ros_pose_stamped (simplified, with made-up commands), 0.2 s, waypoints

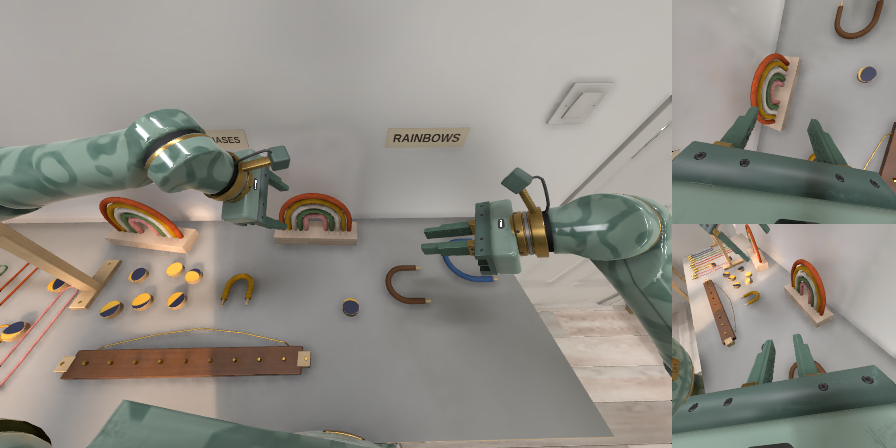R 432 -120 234, 22 79 -57, 97 -24 5, 26. L 466 169 248, 51 -26 -82, -86 -13 -49, 70. Base. Camera 160 12 553, 67 10 -74, 15 -99 0
right_pose: {position: {x: 0.4317, y: -0.1200, z: 0.2345}, orientation: {x: -0.689, y: -0.556, z: -0.379, w: 0.270}}
right_gripper: {position: 0.0263}
left_pose: {position: {x: 0.4660, y: 0.1694, z: 0.2479}, orientation: {x: -0.697, y: 0.653, z: -0.285, w: 0.083}}
left_gripper: {position: 0.0699}
base: {forward: 0.0000, left: 0.0000, turn_left: 0.000}

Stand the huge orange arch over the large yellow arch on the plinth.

finished: true
